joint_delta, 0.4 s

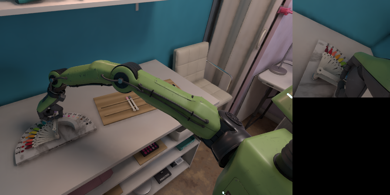R joints -63 138 41 46 141, 618 -542 78, -13 0 -99, 99 -5 -13, 0, tips 18 35 107, 19 55 108, 7 43 71, -10 40 63. Torso joints 558. Base. Camera 405 73 659, -26 -73 -64, -95 30 4

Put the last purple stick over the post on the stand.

R497501502492503500t500501499i500499500m500500500r500500500 B500500500
